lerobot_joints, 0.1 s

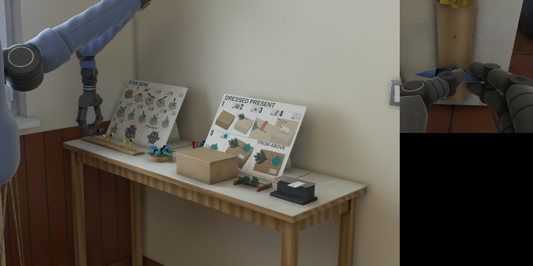R joints -41 130 19 117 -51 14 20, 639 -468 63, -1 2 -100, -54 84 2, 1, tips 0 -12 177, 15 12 178, -15 11 178. Torso joints 610. Base. Camera -2056 -442 645, 96 -19 -22, -19 -98 1
{"j1.pos": -40.9, "j2.pos": 129.6, "j3.pos": 19.1, "j4.pos": 117.0, "j5.pos": -51.4, "j6.pos": 14.1, "j7.pos": 19.8, "grip.pos": 1, "thumb_x.pos": 0.0, "thumb_y.pos": -12.1, "thumb_z.pos": 176.7, "index_x.pos": 15.2, "index_y.pos": 11.5, "index_z.pos": 178.0, "middle_x.pos": -15.2, "middle_y.pos": 11.1, "middle_z.pos": 178.0, "t1.pos": 610.0, "forward.pos": 0.0, "left.pos": 0.0, "turn_left.pos": 0.0}

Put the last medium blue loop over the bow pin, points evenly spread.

{"j1.pos": -36.4, "j2.pos": 128.8, "j3.pos": 18.0, "j4.pos": 118.1, "j5.pos": -53.8, "j6.pos": 16.3, "j7.pos": 19.0, "grip.pos": 0, "thumb_x.pos": 0.0, "thumb_y.pos": -11.3, "thumb_z.pos": 176.2, "index_x.pos": 15.2, "index_y.pos": 10.6, "index_z.pos": 177.5, "middle_x.pos": -15.2, "middle_y.pos": 10.4, "middle_z.pos": 177.6, "t1.pos": 610.0, "forward.pos": 0.0, "left.pos": 0.0, "turn_left.pos": 0.0}
